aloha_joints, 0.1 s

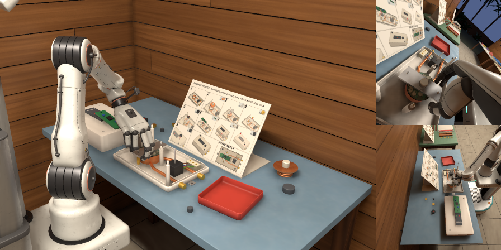R joints -41 12 112 -58 100 110, 438 175 59, 0 0 -100, 0 -100 0, 63, tips 21 25 176, 34 108 178, 9 109 178, -14 57 94, -30 55 85. Torso joints 441. Base. Camera -384 -929 787, 64 65 -41, 72 -70 2
[-0.712, 0.208, 1.963, -1.013, 1.742, 1.926, 0.46, 0.021, 0.025, 0.176, 0.034, 0.108, 0.178, 0.009, 0.109, 0.178, -0.014, 0.057, 0.094, -0.030, 0.055, 0.085, 0.441, 0.000, 0.000, 0.000]

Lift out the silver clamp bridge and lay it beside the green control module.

[-0.713, 0.206, 1.964, -1.011, 1.741, 1.926, 0.45, 0.021, 0.027, 0.176, 0.034, 0.107, 0.178, 0.009, 0.107, 0.178, -0.014, 0.057, 0.093, -0.030, 0.055, 0.084, 0.441, 0.000, 0.000, 0.000]
